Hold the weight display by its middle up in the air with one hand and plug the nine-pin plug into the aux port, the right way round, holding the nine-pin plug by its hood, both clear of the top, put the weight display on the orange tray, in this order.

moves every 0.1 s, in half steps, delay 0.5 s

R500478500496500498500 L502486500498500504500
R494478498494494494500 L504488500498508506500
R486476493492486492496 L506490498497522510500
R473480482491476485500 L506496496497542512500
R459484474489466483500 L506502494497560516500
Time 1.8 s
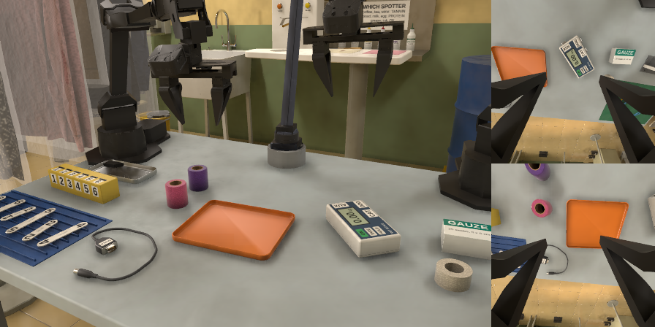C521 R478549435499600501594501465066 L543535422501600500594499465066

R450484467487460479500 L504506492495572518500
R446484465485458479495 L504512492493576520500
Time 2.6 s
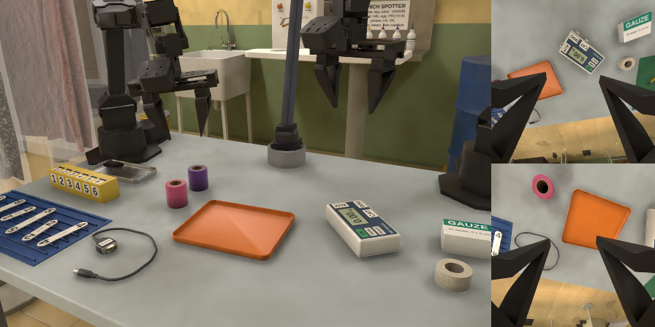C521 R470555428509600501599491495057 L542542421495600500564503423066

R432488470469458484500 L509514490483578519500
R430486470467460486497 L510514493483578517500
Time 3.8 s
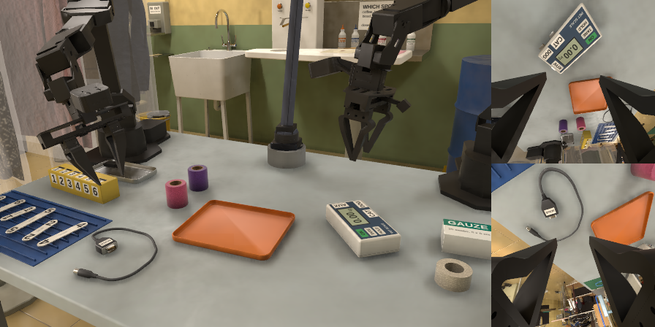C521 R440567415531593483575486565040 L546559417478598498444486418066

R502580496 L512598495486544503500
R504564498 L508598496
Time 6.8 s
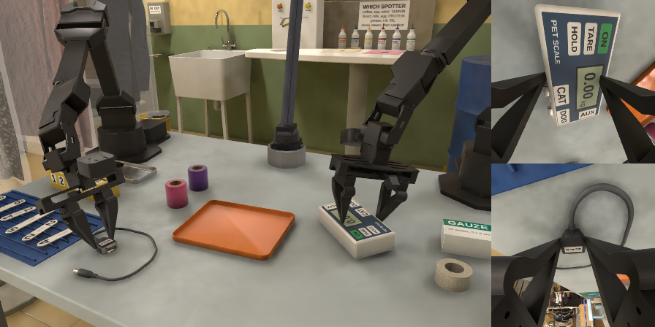C521 R437595410532591474565499576030 L546589413476597495406476474066

hold
hold
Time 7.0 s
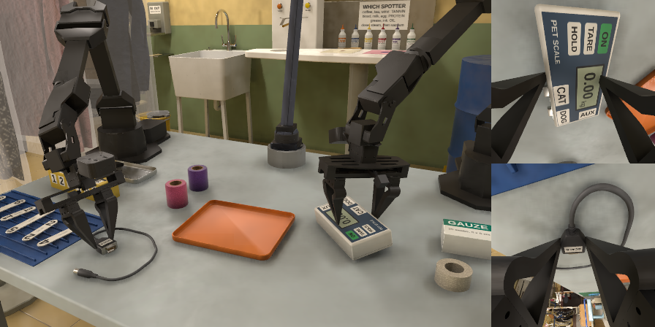C521 R437595410532591474565499576030 L545588413488599498404488474066

L492520498503500482500
L486518497508500468494
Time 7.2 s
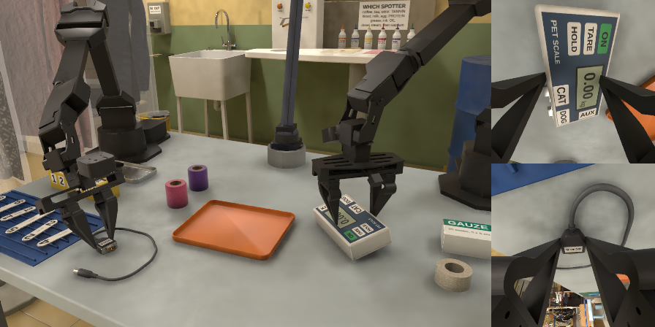C521 R437595410531591474565499576030 L544588413494600500404494474066

L482514495511500457500
L486512497513500451491
L486510497513498449500
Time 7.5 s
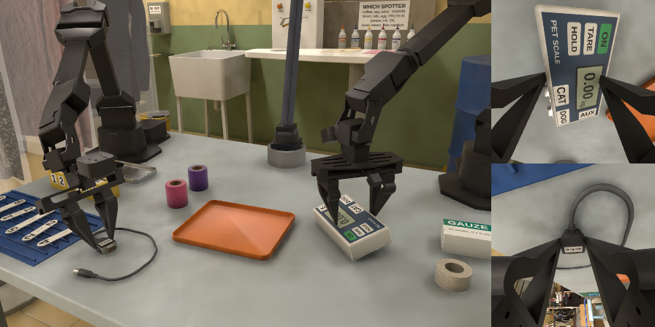C521 R437595410531591474565499576030 L544588413494600500404494474066

L486510495511498451500
L490512495508498462500
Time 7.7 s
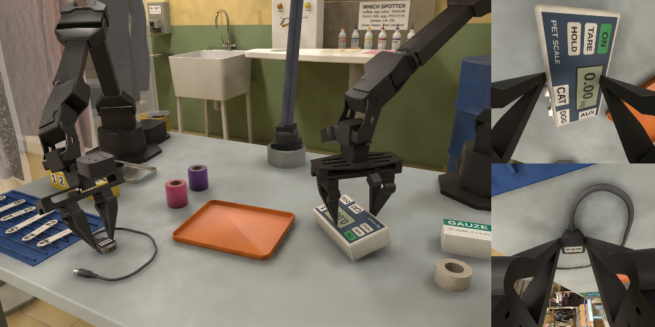C521 R437595410531591474565499576030 L544588413496600500404496474066

hold
hold
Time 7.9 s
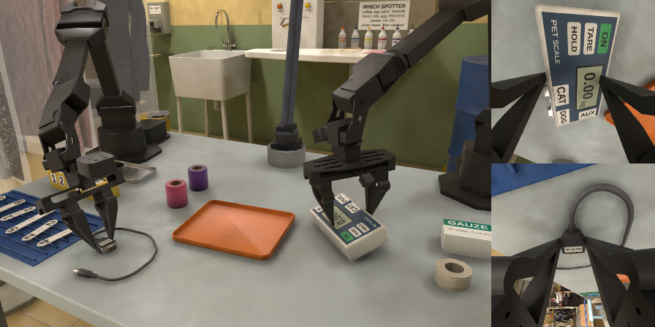C521 R437595410531591474565499576030 L542587412504600502404505474066

hold
L500516498500498492487
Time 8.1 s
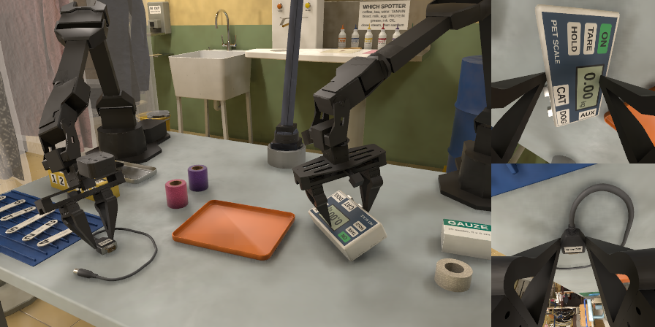C521 R437595410531591474565499576030 L541587412517598506405518474065

L498516496505498482500
L494514494508498470500
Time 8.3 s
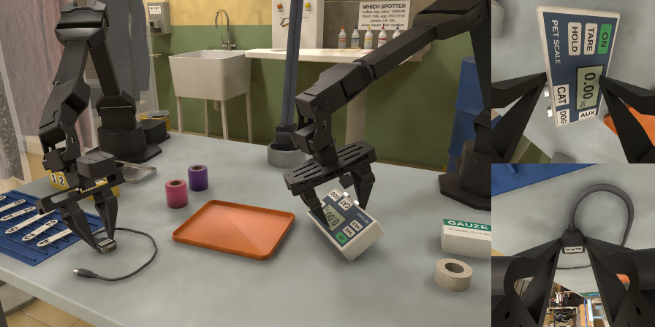C521 R437595410531591474565499576030 L540586412529595509408530475065

L492516496510500467488
L492514496508500466486
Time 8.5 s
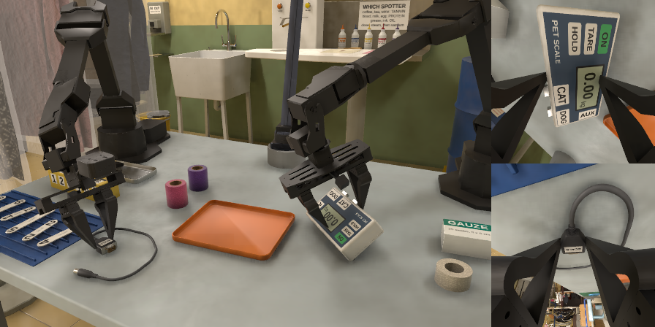C521 R437595410531591474565499576030 L540586412531595509409532475065

L492514498508500470500
L492516498506500472488
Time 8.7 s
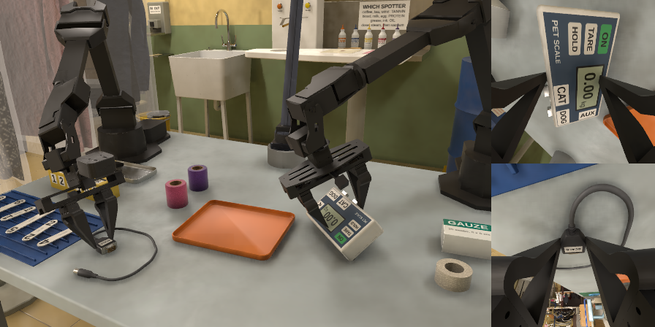C521 R437595410531591474565499576030 L539586412531595509409533475062

L490512497506500474500
L488512499505500476488
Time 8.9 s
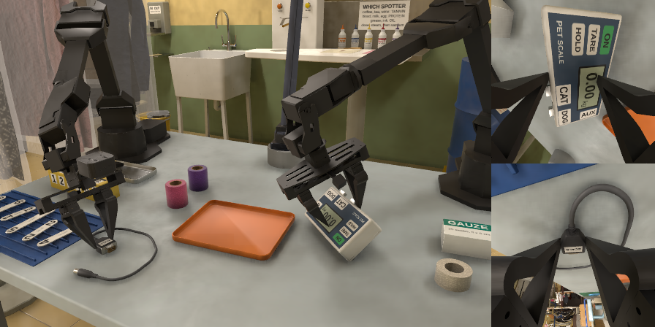C521 R437595410531591474565499576030 L539586411535593511411537475060

L488510499505500478500
L486510499507500478484
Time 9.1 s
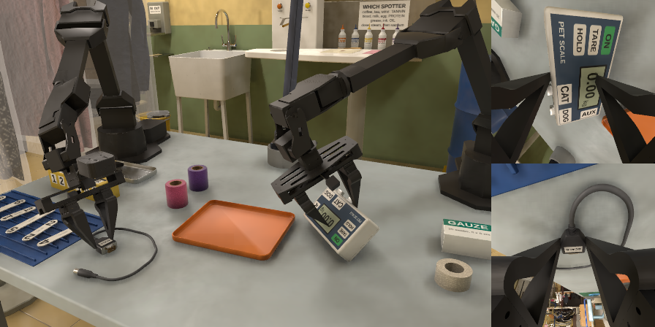C521 R437595410531591474565499576030 L538585411544589514415546476054

L482506499507500480500
L480504499507502480486
